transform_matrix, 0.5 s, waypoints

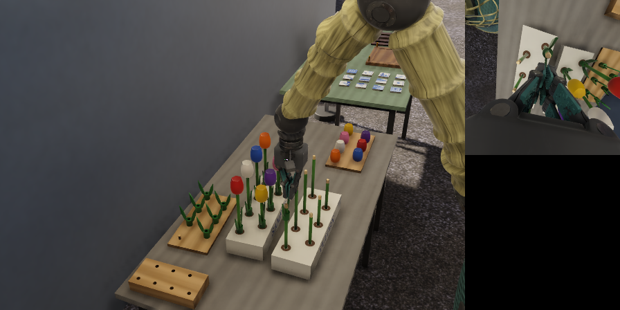R 469 -492 250, 0 0 -100, 89 -45 0, 3. Base. Camera 619 574 1043, 1 -85 -53, -100 3 -5
matrix: 0.448 0.894 -0.002 0.469 0.894 -0.448 0.001 -0.492 0.000 -0.003 -1.000 0.250; gripper: 0.003
base: 0.000 0.000 0.000

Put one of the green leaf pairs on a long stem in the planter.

matrix: 0.440 0.898 -0.001 0.469 0.898 -0.440 -0.001 -0.492 -0.001 0.000 -1.000 0.172; gripper: 0.000
